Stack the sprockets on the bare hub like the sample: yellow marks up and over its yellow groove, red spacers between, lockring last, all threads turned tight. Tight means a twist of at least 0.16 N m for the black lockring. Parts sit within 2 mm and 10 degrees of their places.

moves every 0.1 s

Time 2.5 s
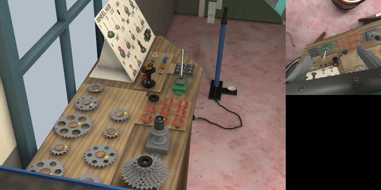C534 R557634560500600500466500406110

R501499498
B501504500
B502516500
R500498498 B505532500
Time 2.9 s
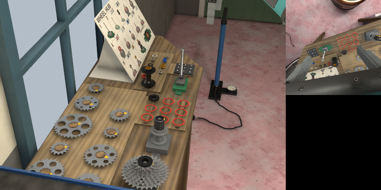C534 R556635557500600499466499406110

B507546500
B508556500
B509560499
B509558499
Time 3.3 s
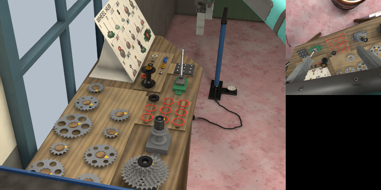C534 R545634536500600500466500406110

B508550500
B506539500
B503524500
hold
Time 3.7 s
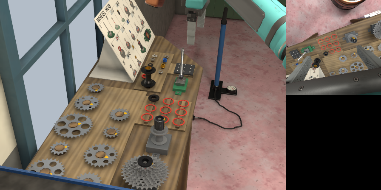C534 R538634523500600500466500406110

hold
hold
hold
hold
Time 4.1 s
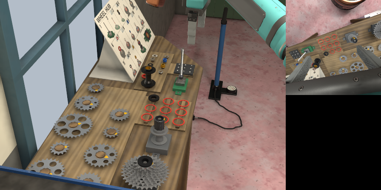C534 R538634524500600500466500406110

hold
hold
R489505499498501502483
R477513500496503504500
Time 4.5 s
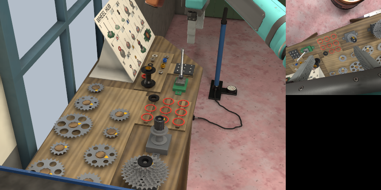C534 R536635524499600499465498406093

R463524502492506506500
R456531502490507508500
R451536502488509511500
R450539501486509512500
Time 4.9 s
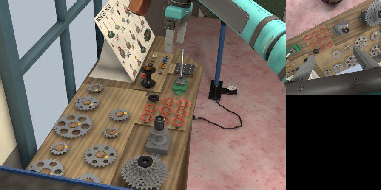C534 R520647525488598486457483411093

R450540501485510513500
R450540501484511513500
R449540501484512514500
R450539501484512515500
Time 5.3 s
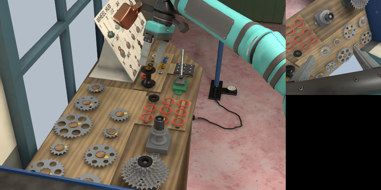C534 R502662526470591470451459423093

R450539502484512515500
R450539502483512515500
R450539503483511515500
R450539503484511514500
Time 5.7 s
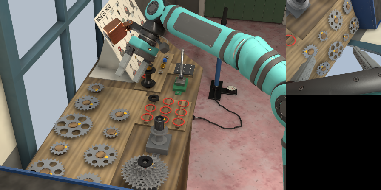C534 R484677528450576458451436442093

R451539503484511514500
R451539502485511513500
R452539503485511513500
R453539504487510512500
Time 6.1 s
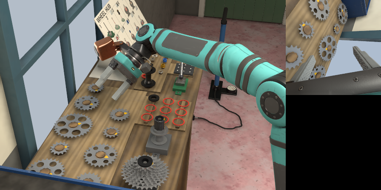C534 R468689529436561454455421459093

R456538504488509511500
R461535502490508509500
R470529500493506507500
R479524498496504505500
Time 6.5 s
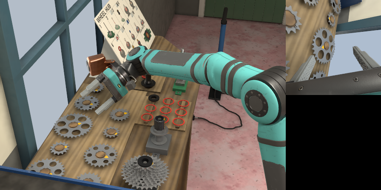C534 R452704530424546453462411476093

R489514498498502503500
hold
hold
hold
hold
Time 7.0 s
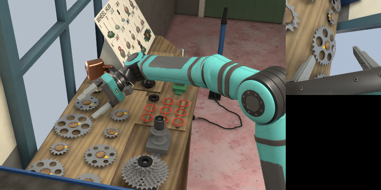C534 R450707530423544454463410477093

hold
hold
R501497498
hold
hold
R501498498
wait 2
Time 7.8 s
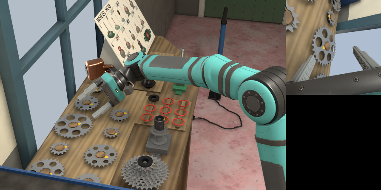C534 R450706529423544454463410477093

R499504498
R498508498
R497508497
R496503497
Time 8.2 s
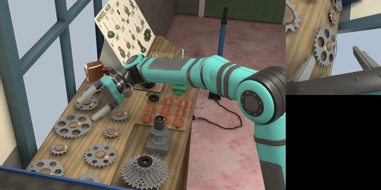C534 R450709529423544454463410477093

R494499495
R491498493
R489498492
R489498492
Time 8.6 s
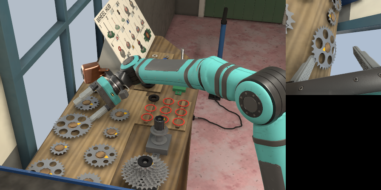C534 R446709527423544454463410477093

R492498494
hold
hold
R500498498500500500460
